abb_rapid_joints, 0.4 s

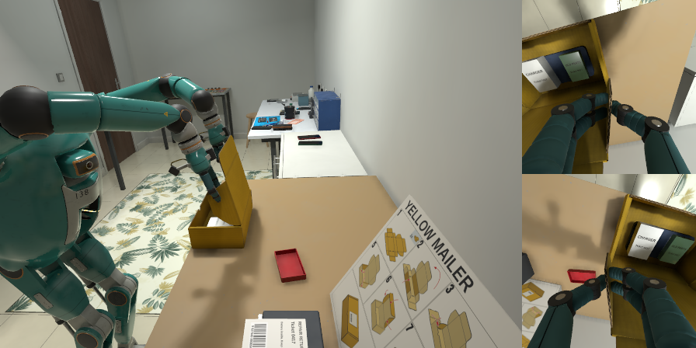R joints 121 51 -102 88 96 -65 -46, 603 -122 978, 31 -1 -95, -27 96 -9, 0, tips 0 -7 142, 12 6 144, -12 8 145. L joints 111 53 -87 87 88 -73 -46, 606 126 978, 31 0 -95, 27 96 9, 0, tips 0 7 143, 12 -7 144, -12 -7 145. Torso joints 449. Base. Camera 800 -854 1357, -9 91 -39, 100 7 -7
T_ROB_R: MoveAbsJ [121.4,51.4,-102.0,87.6,96.2,-64.6,-45.6], vmax, fine, tool0;
T_ROB_R: g_MoveTo 0.0;
T_ROB_R: Set_thumb [0.0,-7.3,142.5];
T_ROB_R: Set_index [11.5,6.0,143.9];
T_ROB_R: Set_middle [-11.5,7.6,145.1];
T_ROB_L: MoveAbsJ [111.4,52.5,-86.9,87.3,87.7,-73.2,-46.4], vmax, fine, tool0;
T_ROB_L: g_MoveTo 0.0;
T_ROB_L: Set_thumb [0.0,6.9,142.8];
T_ROB_L: Set_index [11.5,-7.0,144.4];
T_ROB_L: Set_middle [-11.5,-7.4,145.2];
Set_torso [449.3];
Set_base [0.0,0.0,0.0];

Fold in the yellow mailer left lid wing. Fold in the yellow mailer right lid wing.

T_ROB_R: MoveAbsJ [121.5,50.0,-101.8,87.5,96.0,-64.6,-27.6], vmax, fine, tool0;
T_ROB_R: Set_thumb [0.0,14.5,129.5];
T_ROB_R: Set_index [11.5,-8.3,137.3];
T_ROB_R: Set_middle [-11.5,-12.5,134.5];
T_ROB_L: MoveAbsJ [112.3,51.0,-87.5,87.3,88.0,-73.1,-28.0], vmax, fine, tool0;
T_ROB_L: Set_thumb [0.0,-14.7,129.2];
T_ROB_L: Set_index [11.5,8.7,136.4];
T_ROB_L: Set_middle [-11.5,11.6,135.0];
